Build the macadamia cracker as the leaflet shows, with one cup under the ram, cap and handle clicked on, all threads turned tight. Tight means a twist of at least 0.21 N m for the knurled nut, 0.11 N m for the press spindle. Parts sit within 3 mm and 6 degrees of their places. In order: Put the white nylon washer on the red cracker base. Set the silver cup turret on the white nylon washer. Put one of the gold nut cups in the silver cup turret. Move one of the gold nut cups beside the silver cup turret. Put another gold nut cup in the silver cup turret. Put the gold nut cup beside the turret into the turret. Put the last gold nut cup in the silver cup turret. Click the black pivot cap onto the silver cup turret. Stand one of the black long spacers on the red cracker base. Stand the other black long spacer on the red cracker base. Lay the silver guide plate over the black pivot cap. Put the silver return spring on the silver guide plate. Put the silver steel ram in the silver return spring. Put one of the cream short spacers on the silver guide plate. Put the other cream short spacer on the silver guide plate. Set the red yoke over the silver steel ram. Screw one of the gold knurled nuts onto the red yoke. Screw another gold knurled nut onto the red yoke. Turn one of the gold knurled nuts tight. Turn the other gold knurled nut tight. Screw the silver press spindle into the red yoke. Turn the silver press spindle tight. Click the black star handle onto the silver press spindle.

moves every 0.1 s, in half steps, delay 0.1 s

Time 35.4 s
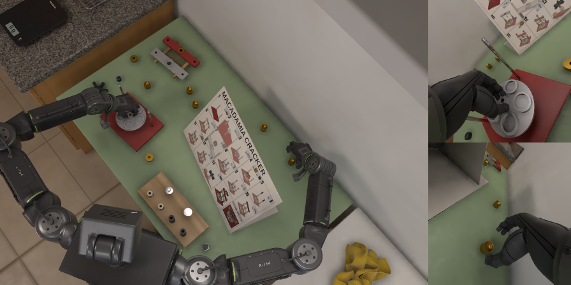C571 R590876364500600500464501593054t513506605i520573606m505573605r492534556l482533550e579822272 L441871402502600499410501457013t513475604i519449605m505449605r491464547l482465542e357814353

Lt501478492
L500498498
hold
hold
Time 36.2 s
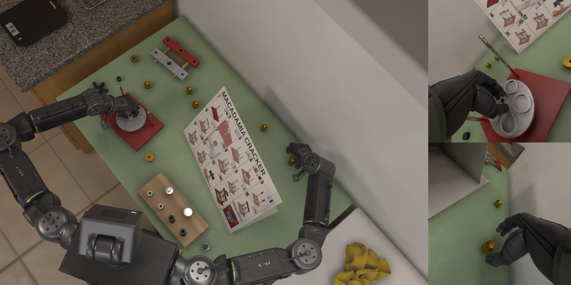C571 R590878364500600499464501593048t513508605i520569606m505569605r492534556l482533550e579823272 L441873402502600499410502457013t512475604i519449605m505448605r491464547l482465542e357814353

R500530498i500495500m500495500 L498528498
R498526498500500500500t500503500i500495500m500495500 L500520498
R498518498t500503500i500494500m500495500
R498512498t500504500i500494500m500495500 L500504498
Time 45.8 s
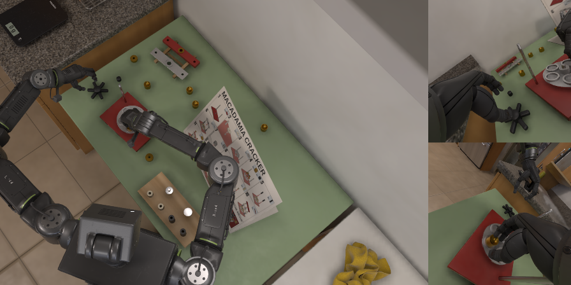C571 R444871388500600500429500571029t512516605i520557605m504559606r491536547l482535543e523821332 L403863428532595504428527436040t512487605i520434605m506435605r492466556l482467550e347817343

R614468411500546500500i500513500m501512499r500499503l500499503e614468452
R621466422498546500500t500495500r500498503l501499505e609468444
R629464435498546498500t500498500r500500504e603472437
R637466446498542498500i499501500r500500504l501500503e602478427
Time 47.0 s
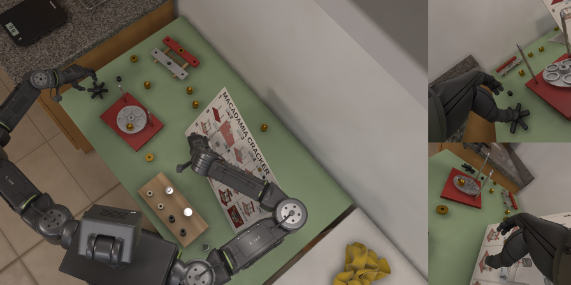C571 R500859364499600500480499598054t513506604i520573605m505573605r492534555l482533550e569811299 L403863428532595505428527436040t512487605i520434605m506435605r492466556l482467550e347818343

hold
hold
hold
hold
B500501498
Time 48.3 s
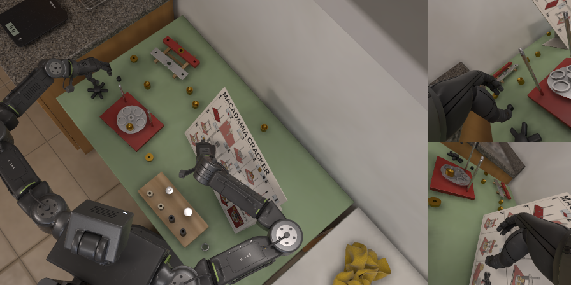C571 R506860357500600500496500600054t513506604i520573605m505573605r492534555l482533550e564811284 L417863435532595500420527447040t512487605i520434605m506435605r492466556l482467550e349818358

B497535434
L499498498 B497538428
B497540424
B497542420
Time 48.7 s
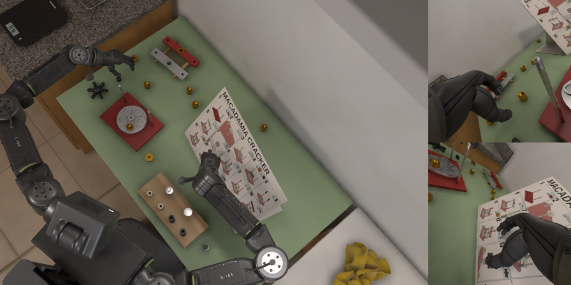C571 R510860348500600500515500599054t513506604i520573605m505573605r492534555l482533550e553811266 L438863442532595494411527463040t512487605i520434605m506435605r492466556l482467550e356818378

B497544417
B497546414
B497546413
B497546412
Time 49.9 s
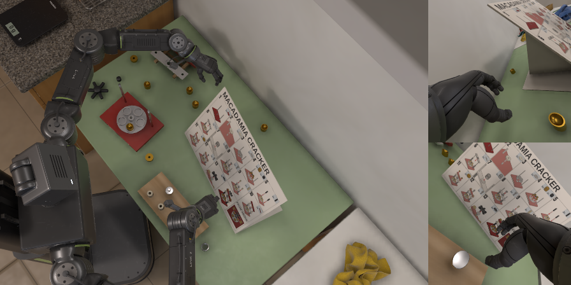C571 R508860313500600500577500564054t513506604i520573605m505573605r492534555l482533550e486811223 L516863432519595474409527531040t512487605i520434605m506435605r492466556l482467550e412818438

B497533439
B497529446
B497525452
B498521459
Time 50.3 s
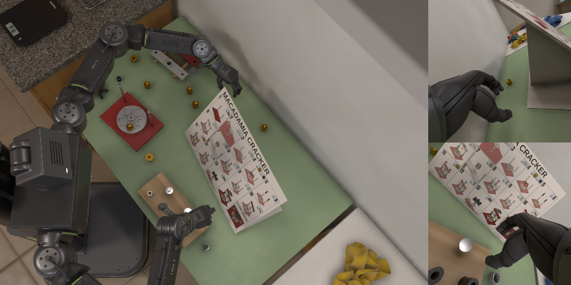C571 R504860306500600500587500550054t513506604i520573605m505573605r492534555l482533550e466811221 L532863421515595471416527546040t512487605i520434605m506435605r492466556l482467550e432818446

B498517467
B498513475
B499509484
B500505492
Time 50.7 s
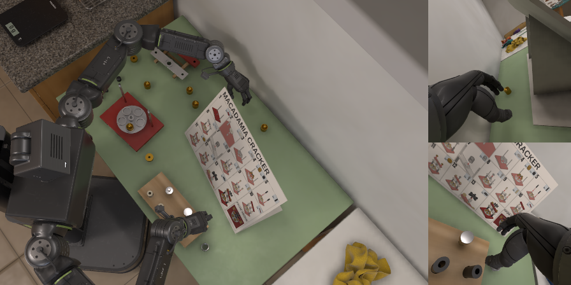C571 R501860302500600500591500542054t513506604i520573605m505573605r492534555l482533550e455811221 L540863415512595470420527554040t512487605i520434605m506435605r492466556l482467550e443818448

hold
hold
hold
hold
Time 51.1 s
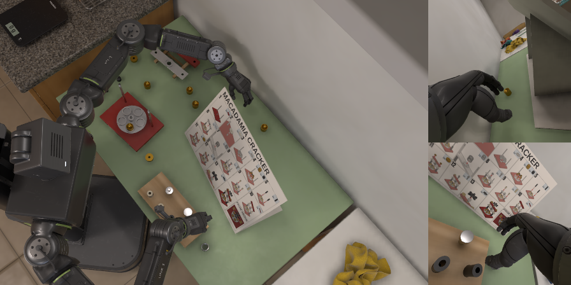C571 R501860302500600500591500541054t513506604i520573605m505573605r492534555l482533550e453811221 L541863414512595470421527554040t512487605i520434605m506435605r492466556l482467550e445818448

hold
hold
hold
L520516498500498500500
L545536496500494500500
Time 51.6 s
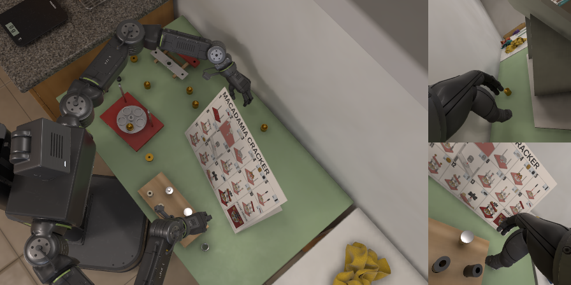C571 R501860302500600500591500541054t513506604i520573605m505573605r492534555l482533550e453811221 L540863414512595470421527554040t512487605i520434605m506435605r492466556l482467550e445818448

L569558488500490498500
L584566479502486498500
L588554461502484498500
L583534447502484498500
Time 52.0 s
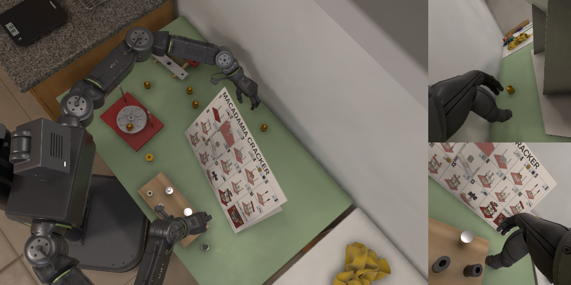C571 R501860302500600500591500541054t513506604i520573605m505573605r492534555l482533550e453811221 L550870413513594470418528551040t512487605i520434605m506435605r492466556l482467550e453822443

L571514444502484498500
L559506449500488498500
L539506465500490498500
L524508478500492498500
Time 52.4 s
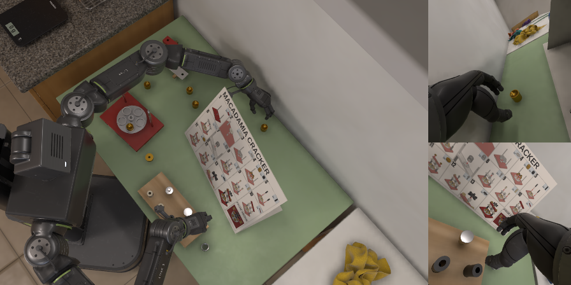C571 R501860302500600500591500541054t513506604i520573605m505573605r492534555l482533550e453811221 L562875405515595472415527544040t512487605i520434605m506435605r492466556l482467550e464825433

L509508489
hold
hold
hold
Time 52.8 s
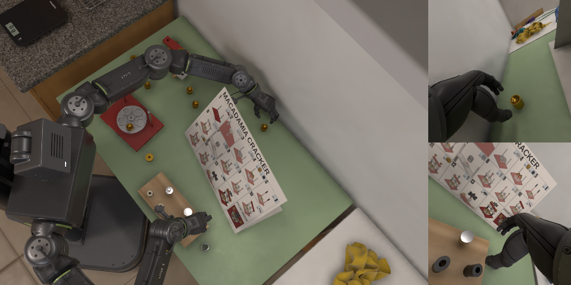C571 R501860302500600500591500541054t513506604i520573605m505573605r492534555l482533550e453811221 L566877402517595472413528541040t512487605i520434605m506435605r492466556l482467550e467826430

R518480496500498500500 L496498500496494504500e502494498
R539460493 L496498502488488505500
R557440493 L490500501481484506500
R561432493 L488502499479482506500
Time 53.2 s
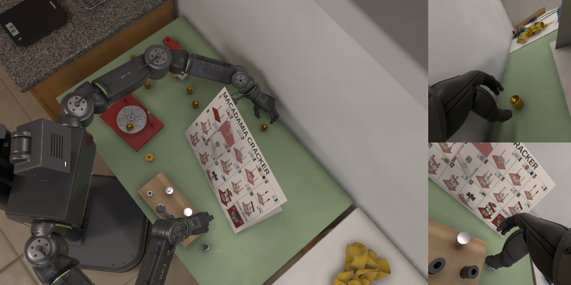C571 R504857302500600500591500542054t513506604i520573605m505573605r492534555l482533550e454810221 L566877402517594471412528539040t512487605i520434605m506435605r492466556l482467550e466826431

R557434495 L493496483481484506500
R547444494502502500500 L503492468485486507500
R533464495 L507494466490488505500
R518482496 L504500474494492503500
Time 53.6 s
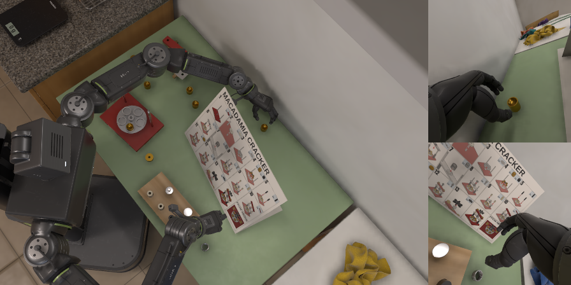C571 R513847301500600500591500542054t513506604i520573605m505573605r492534555l482533550e456806224 L565877401516591462408528527040t512487605i520434605m506435605r492466556l482467550e465826432

R508496499 L501504486
hold
hold
hold
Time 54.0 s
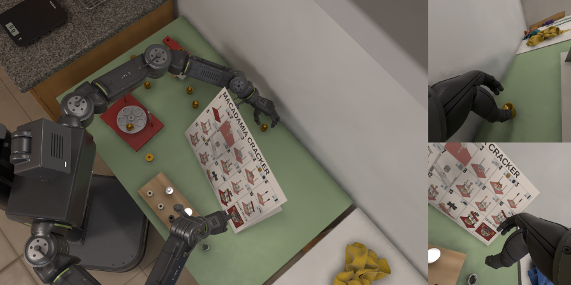C571 R516845301500600500591500542054t513506604i520573605m505573605r492534555l482533550e457805225 L566877397516590460406527523040t512487605i520434605m506435605r492466556l482467550e466825431

hold
L496508498
R498498498 L496518498
L496528498
L498530500
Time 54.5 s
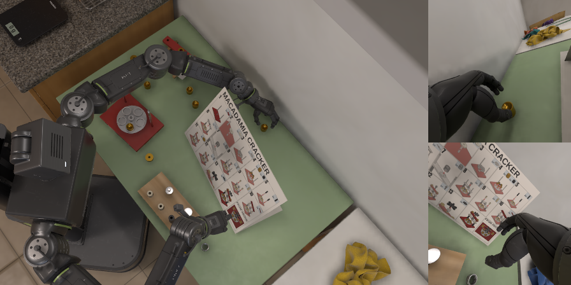C571 R516845301500600500591500541054t513506604i520573605m505573605r492534555l482533550e457805225 L566878397516590460406527523040t512487605i520434605m506435605r492466556l482467550e466826431

L498530500
L498524500
L496516498
hold
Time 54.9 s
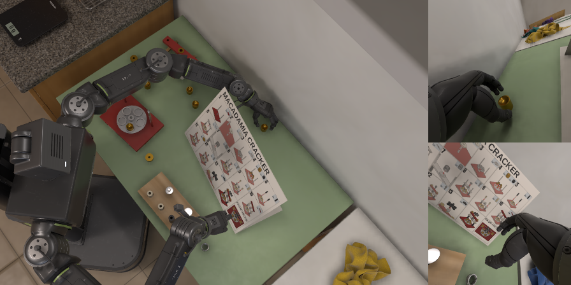C571 R516845301500600500591500541054t513506604i520573605m505573605r492534555l482533550e457805225 L566883397516590460406527523040t512487605i520434605m506435605r492466556l482467550e467830429

hold
hold
L498500498t500497500i500503500m500503500
L498502498t500495500i500505500m500505500
Lt500495500i500505500m500505500
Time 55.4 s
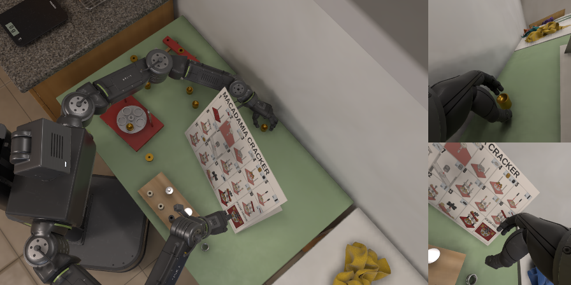C571 R516845301500600500591500541054t513506604i520573605m505573605r492534555l482533550e457805225 L566885397516590460406527523039t512486605i520435605m506435605r492466556l482467550e467830429

Lt500495500i500505500m500505500
Lt500496500i500505500m500505500
Lt500496500i500505500m500505500
L498498500t500496500i500505500m500505500
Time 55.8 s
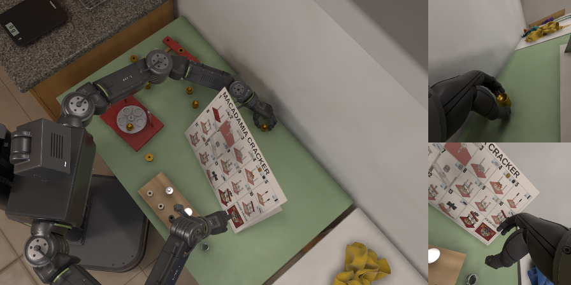C571 R516845301500600500591500541054t513506604i520573605m505573605r492534555l482533550e457805225 L566885397516590460406527523026t513481605i520441605m506442605r492466556l482467550e467831429

Lt499500500i500501500m500505500
Lt500497499i500502499m500501499
Lt500491498i499504499m499503499r500500498l500500499
Lt501485496i499507498m499505497l501500498
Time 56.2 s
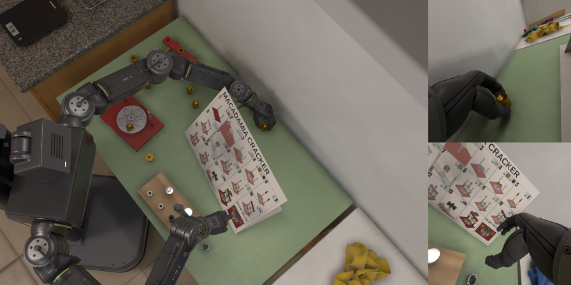C571 R516845301500600500591500541054t513506604i520573605m505573605r492534555l482533550e457805225 L566885397516590460406527523022t513480605i520444605m506445605r492466556l482467550e467831429

Lt500489497i499505499m500504498r500500497
L494488501500502500500t500489497i500506498m500505498l501500498
L490470505500508498500t500490498i500506499r500500498l501500498
L468458521502514498500r500500498e482478529
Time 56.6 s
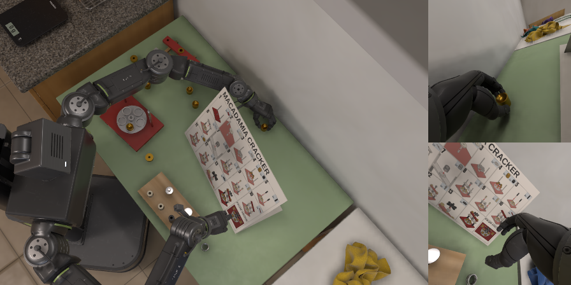C571 R516845301500600500591500541054t513506604i520573605m505573605r492534555l482533550e457805225 L566885398516590460407527524020t513478604i520445605m505446605r492466553l483467548e467831429

L438462545502522496500i499505499r500500498l500500498e458478551
L406472564502526496500t501488497r500500498l500500498
L385480573500528496500t502486496i499506498m500506498r500500498
L374482566500524496500t502485496r500500498l500499498
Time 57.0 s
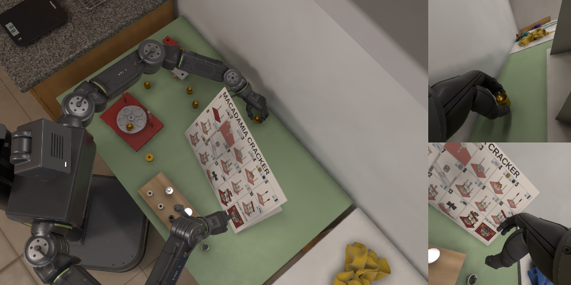C571 R516845301500600500591500541054t513506604i520573605m505573605r492534555l482533550e457805225 L556879405513591460410528534020t513478604i520445605m505446605r492466550l483467545e460827436

L365482553500520498500t502485496i499507498m500507498r500499498
L360480540500516500500
L357480530500514502500r500499499l500499499
L355480524500512502500r500499499
